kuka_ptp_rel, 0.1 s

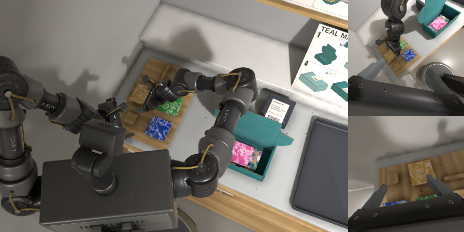R joints 78 34 -105 105 -32 -17 -92, 544 -77 123, 30 54 -79, 88 -48 0, 105. L joints 154 -7 -120 143 -22 -18 -35, 338 -33 380, 38 -42 -82, -92 -13 -36, 110. Torso joints 873. Base. Camera -246 -210 1574, 43 1 -90, -9 -99 -5

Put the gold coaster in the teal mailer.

R: PTP_REL {A1 -0.15, A2 -1.78, A3 0.33, A4 -4.62, A5 0.18, A6 2.67, A7 -1.31}
